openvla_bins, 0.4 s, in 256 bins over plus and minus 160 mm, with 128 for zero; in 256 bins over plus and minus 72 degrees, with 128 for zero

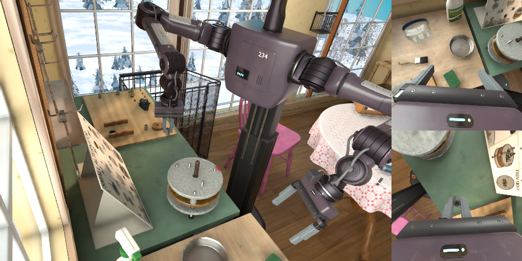R -115 -4 1117, -11 81 58, -98 1 -19, 16. L 238 234 722, -64 67 37, -13 -58 81, 110. Base. Camera 836, 11 -81 -57

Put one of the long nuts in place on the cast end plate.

178 168 85 137 59 79 0 128 128 128 128 128 128 255 128 128 128
